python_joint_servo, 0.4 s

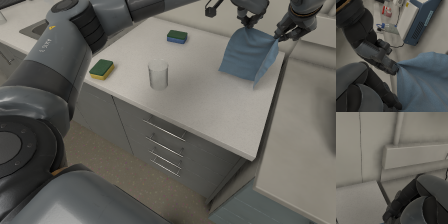R joints 105 32 -90 52 -101 66 -81, 756 1 201, 26 35 -90, 73 -68 -5, 0, tips 18 45 121, 24 54 124, 6 53 124, -14 43 57. L joints 78 54 -59 83 93 -46 -47, 754 101 219, 58 0 -81, -17 98 -12, 0, tips 16 -41 124, 24 -52 126, 6 -45 123, -14 -43 56. Torso joints 651. Camera 115 38 489, 53 31 -79, 50 -87 0
right.servo_j([1.826, 0.567, -1.574, 0.906, -1.771, 1.144, -1.418])
right.gripper.move(0.000)
right.move_thumb(0.018, 0.045, 0.121)
right.move_index(0.024, 0.054, 0.124)
right.move_middle(0.006, 0.053, 0.124)
right.move_ring(-0.014, 0.043, 0.057)
left.servo_j([1.369, 0.950, -1.026, 1.446, 1.615, -0.804, -0.819])
left.gripper.move(0.000)
left.move_thumb(0.016, -0.041, 0.124)
left.move_index(0.024, -0.052, 0.126)
left.move_middle(0.006, -0.045, 0.123)
left.move_ring(-0.014, -0.043, 0.056)
torso.move(0.651)

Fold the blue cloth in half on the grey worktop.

right.servo_j([1.823, 0.559, -1.578, 0.910, -1.776, 1.141, -1.403])
right.move_thumb(0.020, 0.063, 0.112)
right.move_index(0.023, 0.042, 0.119)
right.move_middle(0.006, 0.043, 0.118)
right.move_ring(-0.013, 0.043, 0.057)
left.servo_j([1.353, 0.962, -1.027, 1.468, 1.607, -0.793, -0.813])
left.move_thumb(0.021, -0.069, 0.110)
left.move_index(0.023, -0.035, 0.118)
left.move_middle(0.006, -0.035, 0.117)
left.move_ring(-0.013, -0.043, 0.056)
